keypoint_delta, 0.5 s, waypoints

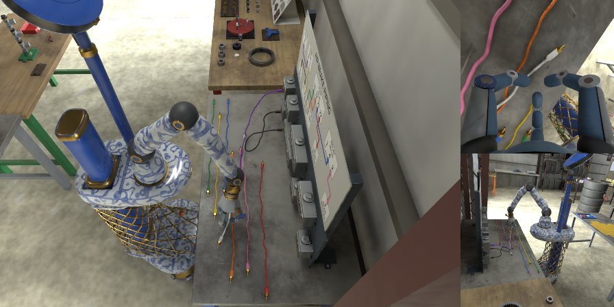R -56 1248 551, -18 93 -33, -98 -19 -2, 27, tips 0 -21 133, 18 10 133, -19 11 133. Base. Camera 1305, -2 81 59, 100 3 0

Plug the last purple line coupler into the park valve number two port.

R524502611524505514518506492t500499500i500500500m499500500
